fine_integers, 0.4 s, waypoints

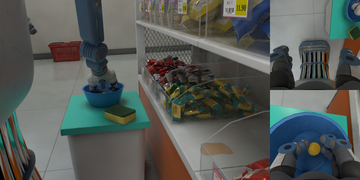R 604 -306 39, 56 -13 -82, -1 -99 15, 23, tips 0 -23 115, 15 20 116, -15 24 117. L 447 -26 302, 0 0 -100, 0 -100 0, 115, tips 0 72 116, 15 -71 117, -15 -71 117. Camera -416 -311 349, 95 -11 -30, -12 -99 -4
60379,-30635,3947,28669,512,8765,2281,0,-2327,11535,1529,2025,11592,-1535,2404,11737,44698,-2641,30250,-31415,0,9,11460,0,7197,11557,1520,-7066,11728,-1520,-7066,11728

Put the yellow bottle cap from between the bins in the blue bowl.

60766,-30617,2541,28672,512,8758,1890,0,-2027,11435,1529,2089,11593,-1437,2000,11536,44695,-2640,30252,-31415,0,5,11460,0,7198,11557,1520,-7066,11728,-1520,-7066,11728
